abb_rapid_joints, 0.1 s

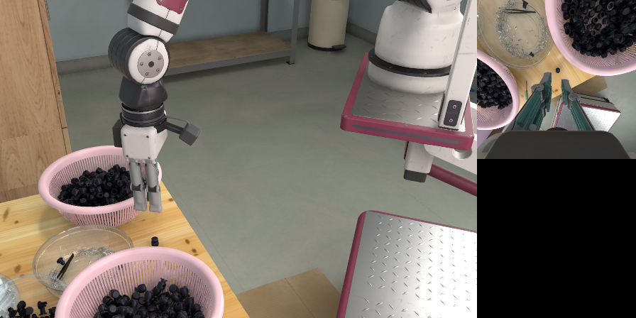R joints -40 52 7 99 -12 29 43, 723 381 111, 1 1 -100, 21 -98 -1, 18. Torso joints 252. Camera 367 989 608, 27 -81 -52, -95 -32 2
MoveAbsJ [-39.9,52.5,7.2,98.8,-11.9,28.9,42.7], vmax, fine, tool0;
g_MoveTo 17.5;
Set_torso [252.1];

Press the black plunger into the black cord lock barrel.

MoveAbsJ [-39.8,51.6,7.5,98.8,-11.7,30.0,42.6], vmax, fine, tool0;
